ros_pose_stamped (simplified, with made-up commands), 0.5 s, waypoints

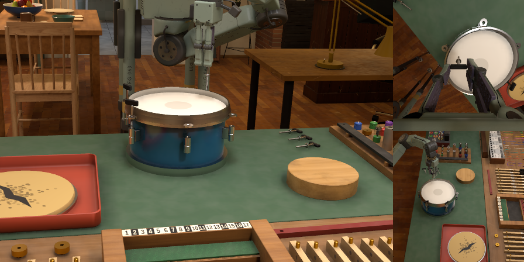R 641 17 260, 0 0 -100, 84 -54 0, 35. Base. Camera 2031 -313 554, -92 21 -33, 20 98 4
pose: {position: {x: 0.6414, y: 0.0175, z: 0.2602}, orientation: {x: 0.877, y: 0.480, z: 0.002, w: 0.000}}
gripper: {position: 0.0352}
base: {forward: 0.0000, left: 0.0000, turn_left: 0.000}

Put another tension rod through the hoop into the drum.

pose: {position: {x: 0.5820, y: -0.0580, z: 0.2596}, orientation: {x: 0.988, y: 0.157, z: -0.002, w: 0.001}}
gripper: {position: 0.0323}
